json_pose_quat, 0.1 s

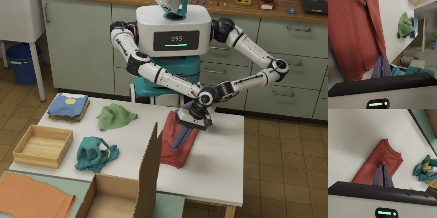R 527 -51 31, 3 -42 -91, 7 -90 42, 5. L 294 -2 24, -31 -69 -65, -27 -59 76, 3. Base. Camera 1820 -330 1184, -79 14 -59, 14 99 3
{"right": {"position": [0.527, -0.051, 0.031], "rotation": [0.217, 0.975, 0.039, 0.007], "gripper": 0.005}, "left": {"position": [0.294, -0.002, 0.024], "rotation": [0.410, 0.887, -0.192, -0.088], "gripper": 0.003}, "base": [0.000, 0.000, 0.000]}

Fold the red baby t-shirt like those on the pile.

{"right": {"position": [0.528, -0.052, 0.031], "rotation": [0.202, 0.979, 0.039, 0.005], "gripper": 0.006}, "left": {"position": [0.296, 0.000, 0.025], "rotation": [0.408, 0.888, -0.192, -0.088], "gripper": 0.000}}
